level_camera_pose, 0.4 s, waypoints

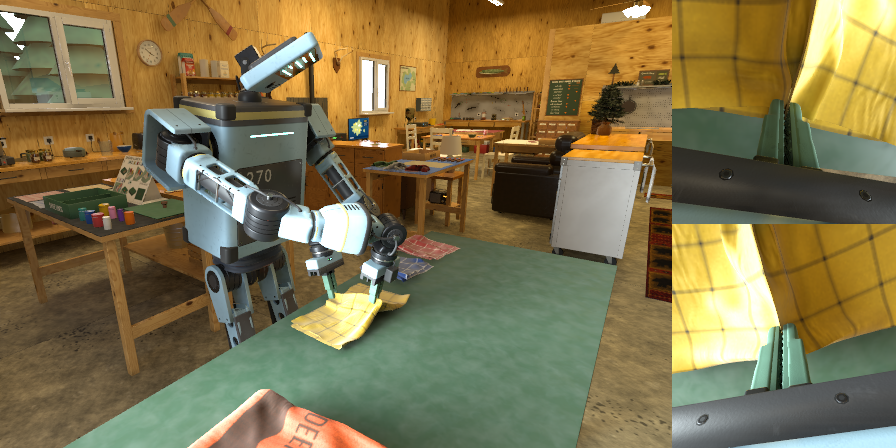R 96 509 981, -16 98 14, 65 0 76, 2. L -18 542 1074, 22 96 -19, -65 0 -76, 3. Base. Camera 1374, 0 29 96, 100 2 0
R524627495484598514565500576002 L496635519522596481435500424003 B500500500

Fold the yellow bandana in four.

R524618496483597515566500575001 L496623519521596481433500426001
